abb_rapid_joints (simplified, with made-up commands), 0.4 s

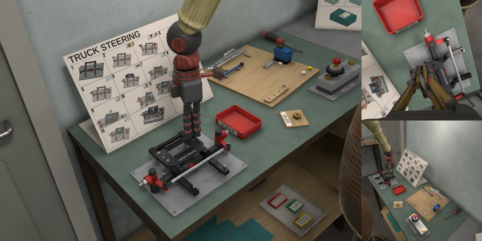R joints -36 29 39 83 0 28 -37, 490 337 959, 0 0 -100, -96 29 0, 8. Torso joints 415. Base. Camera -200 773 1621, 68 -40 -61, -55 -83 -7
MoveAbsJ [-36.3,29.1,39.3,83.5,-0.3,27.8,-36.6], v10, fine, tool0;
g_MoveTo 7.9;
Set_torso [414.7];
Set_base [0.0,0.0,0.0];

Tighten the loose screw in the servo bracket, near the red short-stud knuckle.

MoveAbsJ [-35.9,29.5,39.0,83.0,0.5,28.5,-65.2], v10, fine, tool0;
g_MoveTo 12.5;
Set_base [0.2,0.0,0.0];
